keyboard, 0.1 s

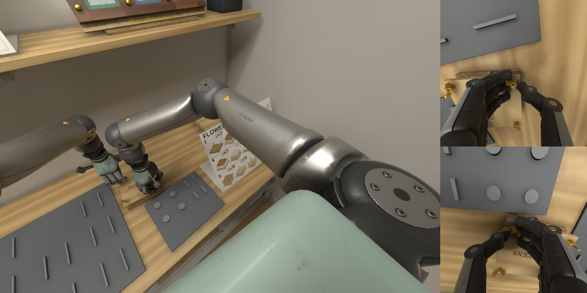R -285 633 328, -1 100 0, -62 -1 -78, 16, tips 0 -15 144, 23 12 146, 0 19 147, -23 12 146. L -449 629 368, 0 100 0, -38 0 92, 14, tips 0 16 145, 23 -11 146, 0 -16 147, -23 -11 146. Base. Head -34 49. Camera 699, 0 75 66, 100 0 0

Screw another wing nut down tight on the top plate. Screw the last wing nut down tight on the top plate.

R> x15 L> r1 w1 e1 x14
